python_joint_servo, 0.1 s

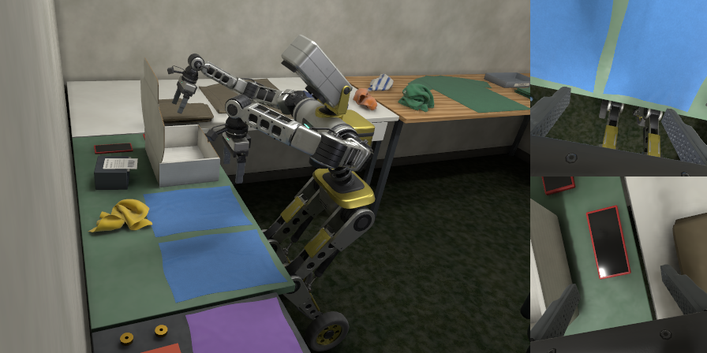R joints 54 70 -24 81 -108 97 0, 480 -521 141, 37 0 -93, 0 -100 -1, 97. L joints 119 36 -100 88 -67 98 -128, 462 172 209, 0 0 -100, 0 -100 0, 110. Torso joints 297. Base. Camera 896 1301 895, -38 -78 -50, -92 37 11
right.servo_j([0.949, 1.226, -0.421, 1.414, -1.881, 1.698, -0.005])
right.gripper.move(0.097)
left.servo_j([2.076, 0.636, -1.744, 1.541, -1.171, 1.715, -2.241])
left.gripper.move(0.110)
torso.move(0.297)
base.move(0.000, 0.000, 0.000)

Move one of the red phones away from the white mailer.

right.servo_j([1.023, 1.087, -0.510, 1.279, -1.997, 1.696, -0.031])
right.gripper.move(0.092)
